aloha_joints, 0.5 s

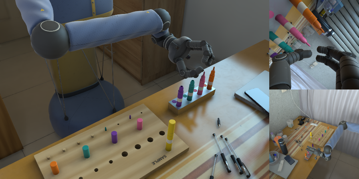R joints 79 10 -95 104 -67 -102 119, 864 162 161, 100 0 -2, 1 66 75, 12, tips 0 -18 158, 15 17 160, -15 16 160. Torso joints 552. Base. Camera 1369 -461 686, -65 42 -64, 54 84 0
[1.371, 0.170, -1.657, 1.813, -1.162, -1.787, 2.083, 0.08, 0.000, -0.018, 0.158, 0.015, 0.017, 0.160, -0.015, 0.016, 0.160, 0.552, 0.000, 0.000, 0.000]

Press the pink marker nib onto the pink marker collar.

[1.357, 0.194, -1.525, 1.861, -1.152, -1.783, 1.942, 0.08, 0.000, -0.018, 0.158, 0.015, 0.017, 0.160, -0.015, 0.016, 0.160, 0.552, 0.000, 0.000, 0.000]
